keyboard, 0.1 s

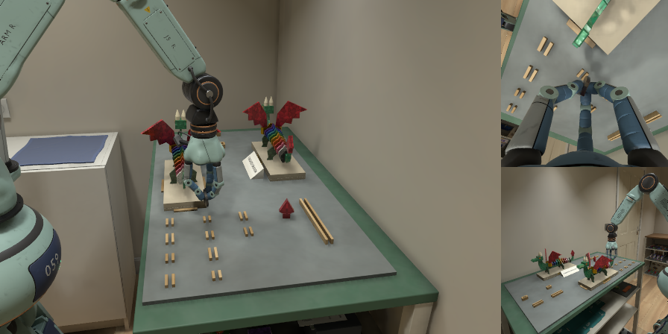R -103 434 855, 0 100 0, 94 0 35, 3, tips 0 -11 147, 6 6 145, -6 6 145. Base. Camera 514, 0 39 92, 100 -1 0

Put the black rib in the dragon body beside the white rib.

> a2 r10 w2 q4 x3
